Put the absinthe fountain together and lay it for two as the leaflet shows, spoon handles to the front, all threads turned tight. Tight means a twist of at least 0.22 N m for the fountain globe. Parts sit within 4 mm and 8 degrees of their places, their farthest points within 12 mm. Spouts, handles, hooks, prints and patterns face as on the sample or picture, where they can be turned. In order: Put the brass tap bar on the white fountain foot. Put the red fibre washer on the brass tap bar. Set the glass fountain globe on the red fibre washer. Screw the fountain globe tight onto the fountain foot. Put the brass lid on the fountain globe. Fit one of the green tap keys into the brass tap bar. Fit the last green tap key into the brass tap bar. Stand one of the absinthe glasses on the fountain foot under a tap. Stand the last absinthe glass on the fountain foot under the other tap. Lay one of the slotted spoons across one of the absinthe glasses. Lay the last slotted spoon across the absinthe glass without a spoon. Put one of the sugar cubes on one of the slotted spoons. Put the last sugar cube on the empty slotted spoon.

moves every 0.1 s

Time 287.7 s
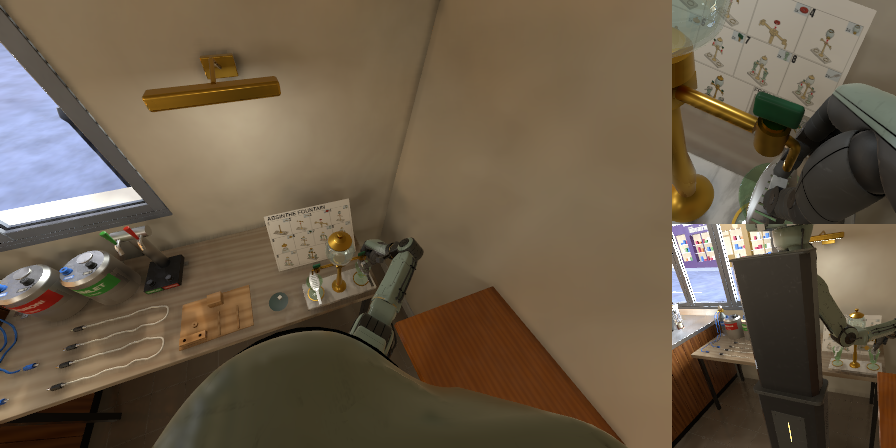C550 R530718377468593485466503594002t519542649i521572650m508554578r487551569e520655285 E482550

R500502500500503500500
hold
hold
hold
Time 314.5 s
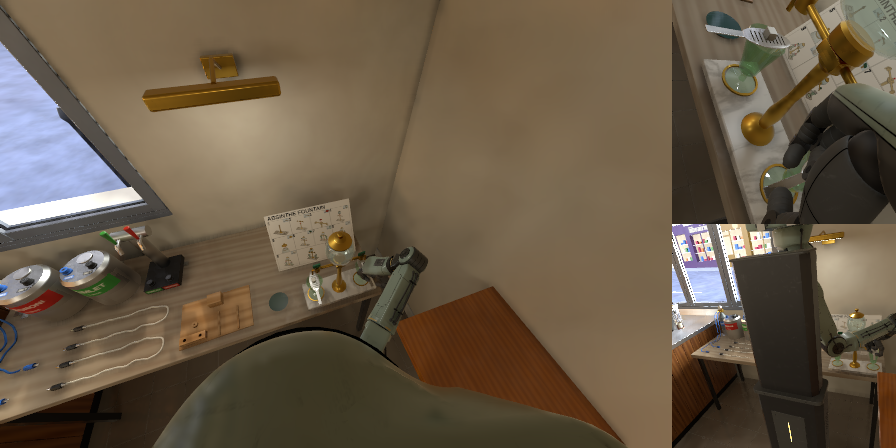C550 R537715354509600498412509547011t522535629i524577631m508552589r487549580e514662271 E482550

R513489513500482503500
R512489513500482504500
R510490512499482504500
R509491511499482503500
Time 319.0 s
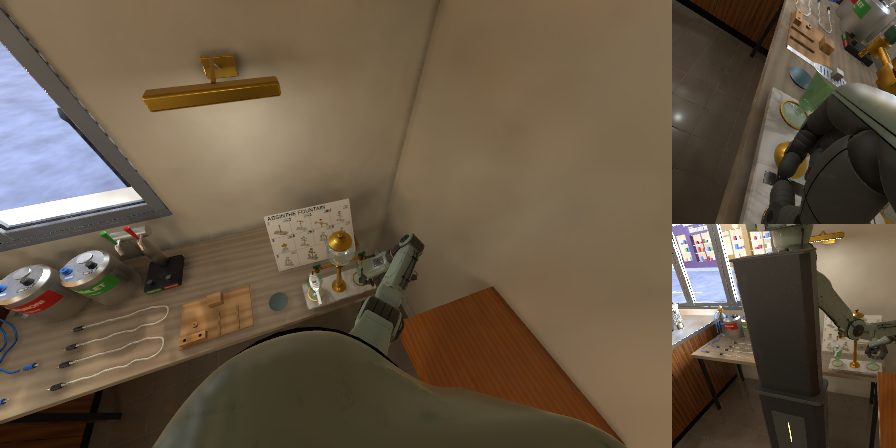C550 R536726358498600499401498488000t522541629i525566631m508552582r487549574e525649295 E482550

Rm500501497r500501497
hold
R499500499
hold
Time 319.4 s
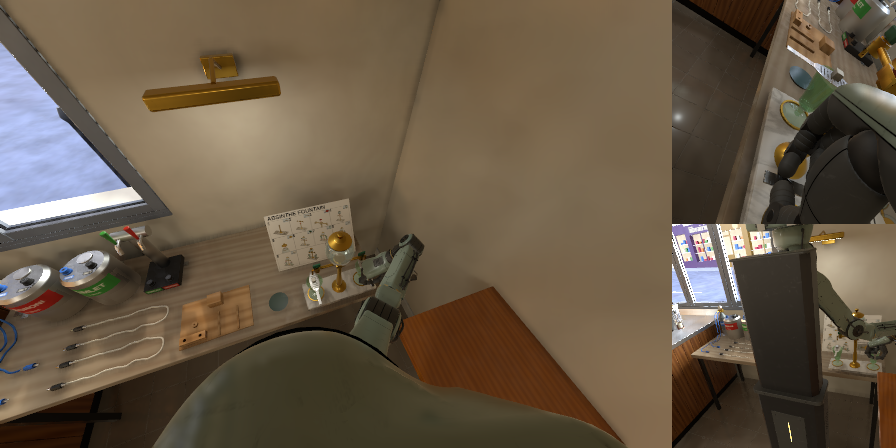C550 R536726357498600499401498488000t522541629i525566631m508553580r487550572e525649294 E482550

Rr500501499
hold
hold
Rt500503499i500498499
Rt500500499i500499500
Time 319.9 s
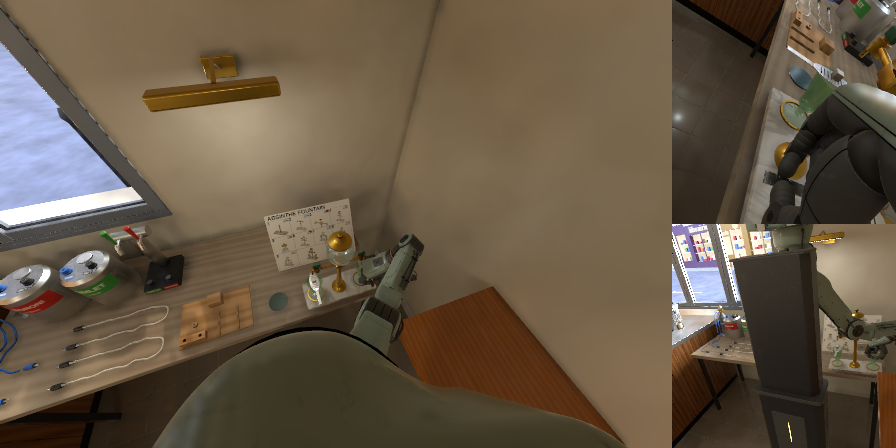C550 R536726357498600499401498488000t522541629i525566631m508553580r486551571e525649294 E482550

Rt500499500i500501500
hold
Rt500499500i500502500
Rt500498500i500502500
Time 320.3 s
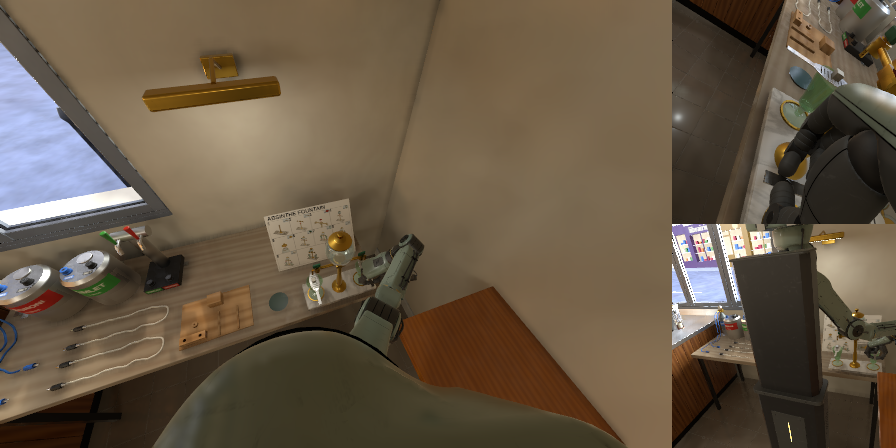C550 R536726357498600499401498488001t522540629i525567631m508553580r486551571e525649294 E482550

Rt500495500i499505500m500500501r500499501
R500500499t500492501i498510499m500499505r500498505
Rt500494500i499509499m500500506r500499506
Rt500499499m500500503r500499506
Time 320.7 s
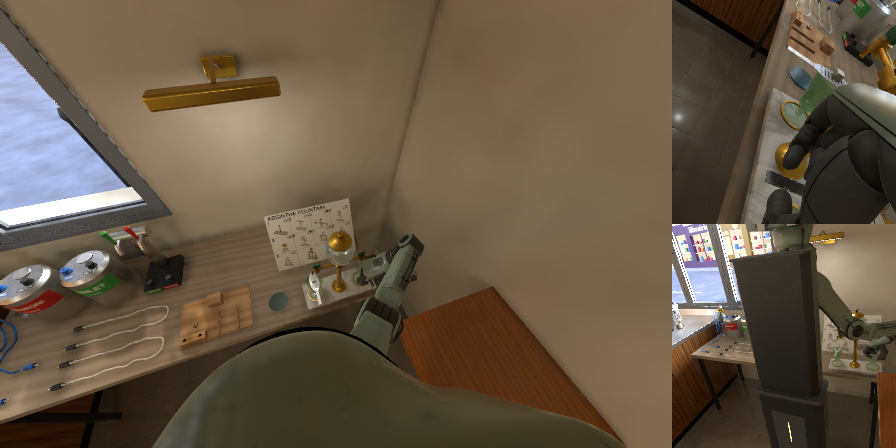C550 R536726357498600499401498488013t522533629i524577630m508553585r487549576e525649294 E482550

Rt500502499m500500503
Rm500500504r500500502
Rr500500501
Rm500500502r500500501
hold
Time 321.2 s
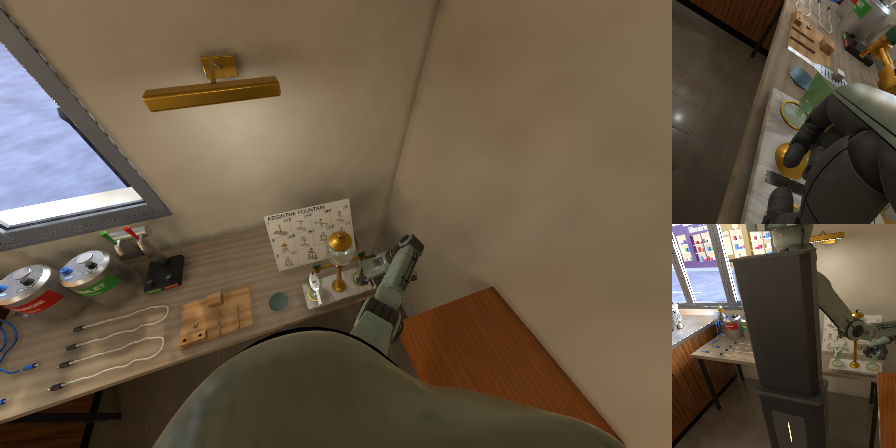C550 R536726357498600499401498488011t522535629i524578630m508552589r487548579e525649294 E482550

hold
R500495500
R502489500
R507483498
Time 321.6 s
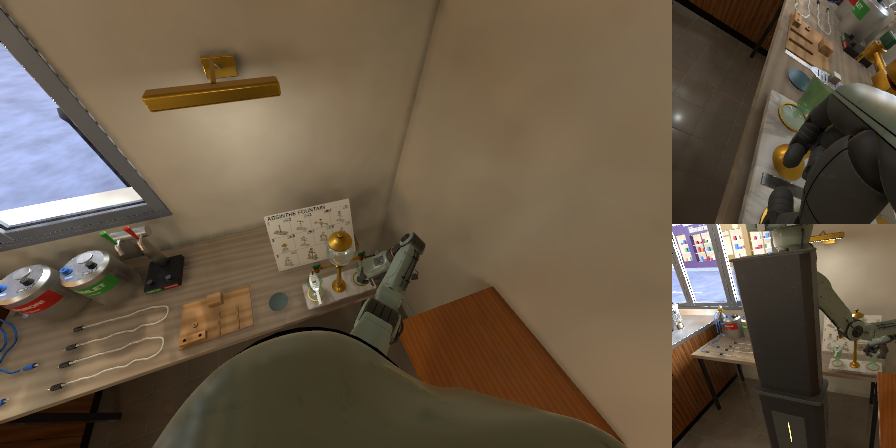C550 R537723357498600500401498488011t522535629i524578630m508552589r487548579e525649293 E482550

R513479496
R519483494
R523490493500500500500
R519495494
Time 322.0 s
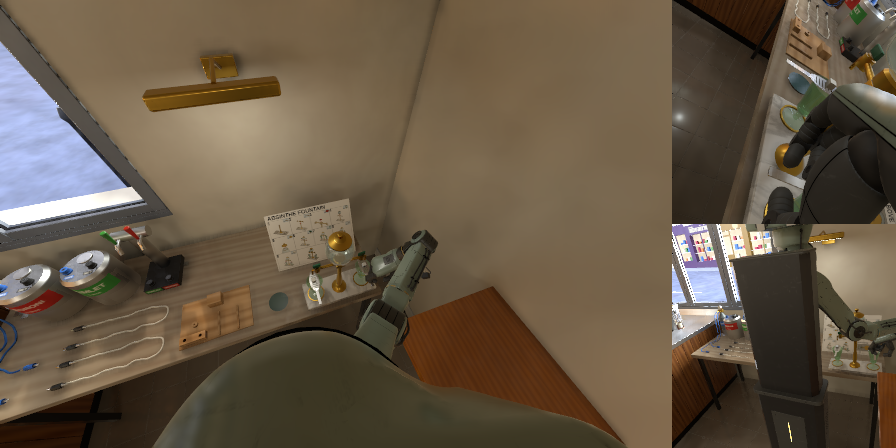C550 R545716355498600500401498488011t522535629i524578630m508552589r487548579e528649293 E482550

R513498496
R506500498
hold
hold
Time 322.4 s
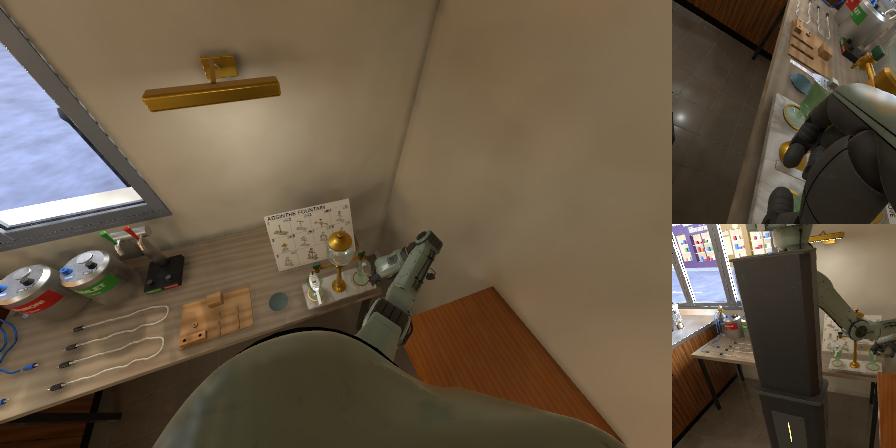C550 R547716354498600500401498488011t522535629i524578630m508552589r487548579e530648293 E482550

R501502502500503499500t500496500i499504500
R502504504500506499500t500492502i499507500
R502504503500509500500t500491501i498509500
R503502503501513499500t500493501
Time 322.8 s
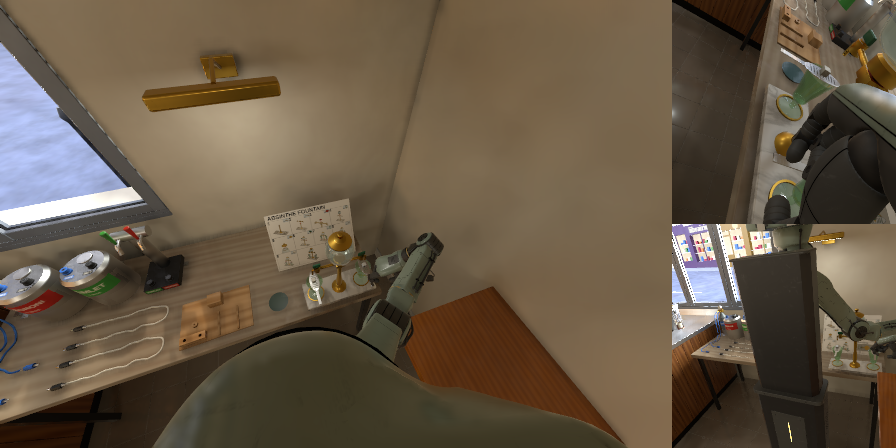C550 R548718355499600500400499499024t522526630i522586631m508552589r487548579e530648292 E482550

R504500501501516499500t500496499
R503498500501517499500i500501500
R504496499501518499500
R504495498500519499500
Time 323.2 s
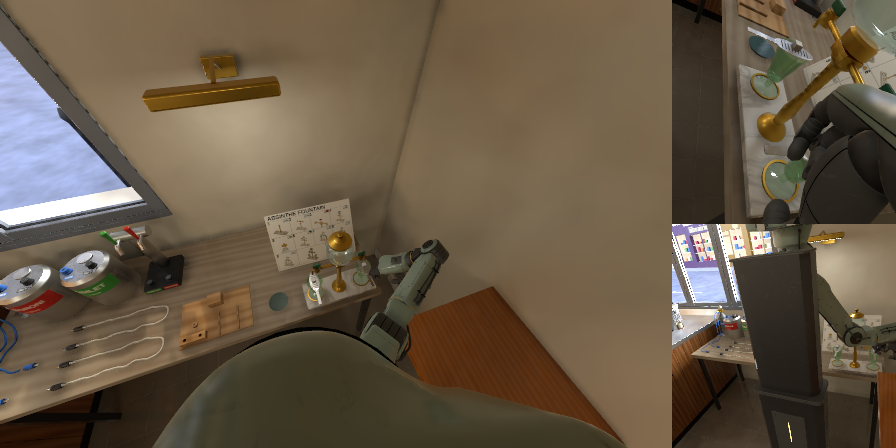C550 R550716355501600501404500526027t522524629i522588631m508552589r487548579e528653285 E482550

R504494498500518500500
R505493497500518500500
R505493497500518500500
R504494497500518500500
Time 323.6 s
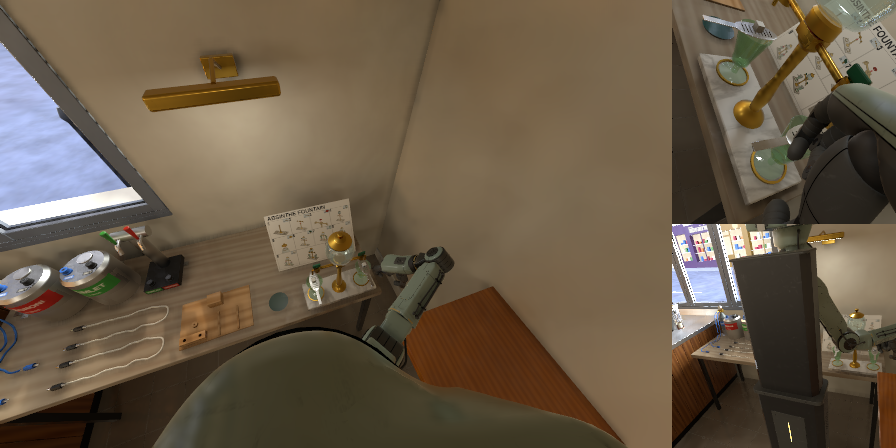C550 R552713354501600500415500552027t522524629i522588631m508552589r487548579e525657278 E482550

R504494498500518501500
R504494498500518501500
R504494498500516500500
R503495498500513500500
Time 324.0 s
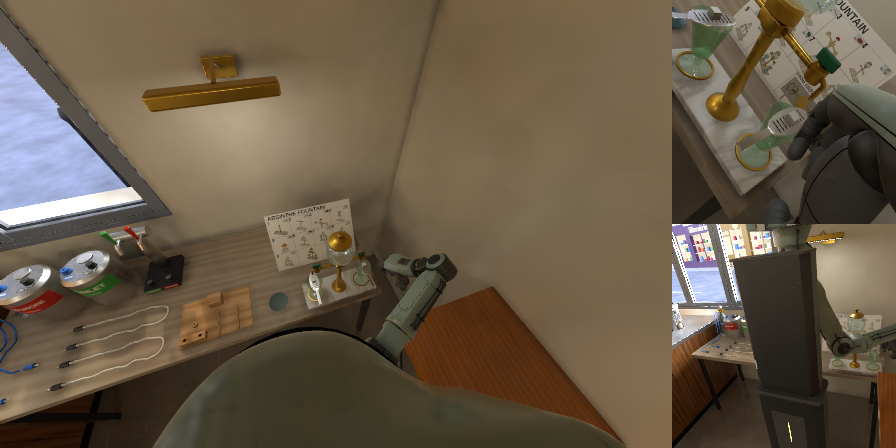C550 R554711353500600500431500572027t522524629i522588631m508552589r487548579e522660272 E482550

R502496498500510500500
R502497498500507500500
R501498499
hold
